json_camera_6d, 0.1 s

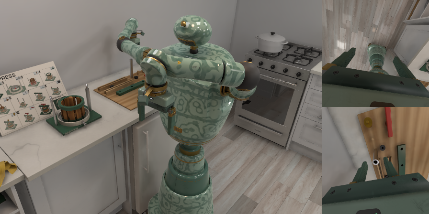R -203 -388 1969, -2 85 53, 74 37 -56, 46. L -17 55 899, -2 85 52, -79 -33 51, 110. Base. Camera 894, 2 -85 -52
{"right": {"position": [-0.203, -0.388, 1.969], "rotation": [0.673, -0.380, 0.635, 0.739, 0.372, -0.562], "gripper": 0.046}, "left": {"position": [-0.017, 0.055, 0.899], "rotation": [-0.612, 0.404, -0.680, -0.791, -0.331, 0.515], "gripper": 0.110}, "base": [0.000, 0.000, 0.000]}

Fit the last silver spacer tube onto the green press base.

{"right": {"position": [-0.203, -0.388, 1.969], "rotation": [0.673, -0.379, 0.635, 0.739, 0.372, -0.562], "gripper": 0.046}, "left": {"position": [-0.016, 0.054, 0.900], "rotation": [-0.612, 0.403, -0.681, -0.791, -0.331, 0.515], "gripper": 0.110}, "base": [0.015, -0.008, -0.002]}
